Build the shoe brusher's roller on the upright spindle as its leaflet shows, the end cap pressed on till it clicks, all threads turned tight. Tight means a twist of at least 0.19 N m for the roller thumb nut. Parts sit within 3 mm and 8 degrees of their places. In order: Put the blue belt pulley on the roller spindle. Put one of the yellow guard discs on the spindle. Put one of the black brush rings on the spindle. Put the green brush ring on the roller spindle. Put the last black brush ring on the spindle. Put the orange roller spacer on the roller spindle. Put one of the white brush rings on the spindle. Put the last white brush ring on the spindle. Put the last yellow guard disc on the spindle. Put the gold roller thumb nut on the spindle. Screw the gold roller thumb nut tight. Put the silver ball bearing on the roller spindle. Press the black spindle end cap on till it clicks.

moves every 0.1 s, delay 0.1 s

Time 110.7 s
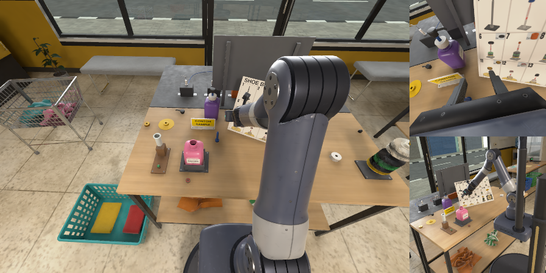C550 R536642403502568573600500498052e537538304 E502550

R480505502499494501500
R471507503498491502500
R454510504497487502500
R441513506496484502500
R436514508495482502500
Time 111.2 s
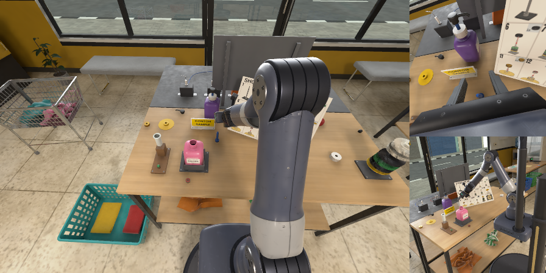C550 R520646405488570570599503514052e533541308 E502550

R435514511496482501500
R436512513497483501500
R436509515499484501500
R436506517500485501500
R436504520502485501500
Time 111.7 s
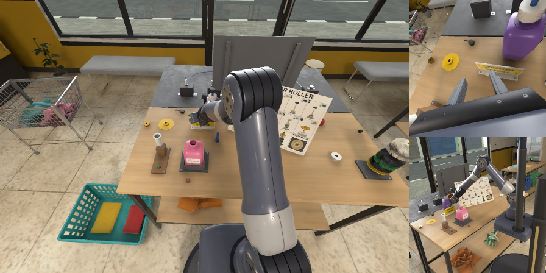C550 R486653411467574559590506543052e521551318 E502550

R437502522504486501500
R442502523505488501500
R447506523506490501500
R455513521506492502500
R469522516505495502500
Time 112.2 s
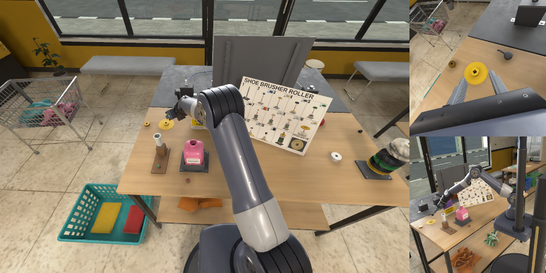C550 R453657423453571553577503564052e508568327 E502550

R483525510504497502500
R494524505
R500516501
hold
hold
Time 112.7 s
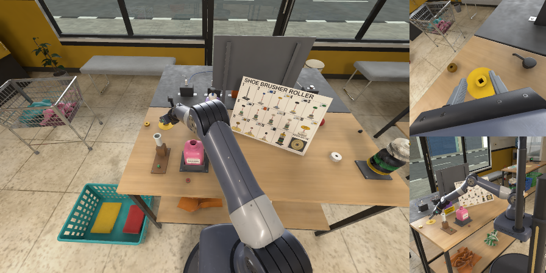C550 R444669428449567554573501568052e503582333 E502550

hold
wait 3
R502499499
hold
R502498500
hold
